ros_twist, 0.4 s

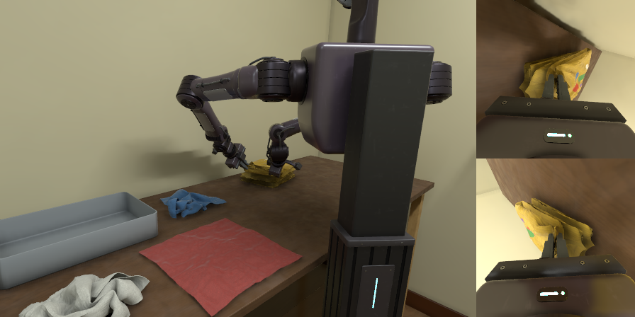R 546 102 871, 77 -16 -62, -53 38 -76, 5. L 639 236 871, 51 -56 -65, 54 -38 75, 6. Base. Camera -784 386 1271, 97 -8 -25, -7 -100 2

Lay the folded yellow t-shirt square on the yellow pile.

right_twist: {linear: {x: -0.006, y: 0.006, z: -0.013}, angular: {x: -0.01, y: -0.01, z: -0.01}}
right_gripper: {position: 0.000}
left_twist: {linear: {x: -0.005, y: 0.005, z: -0.013}, angular: {x: -0.03, y: -0.01, z: -0.02}}
left_gripper: {position: 0.006}
cmd_vel: {linear: {x: 0.000, y: 0.000}, angular: {z: 0.000}}
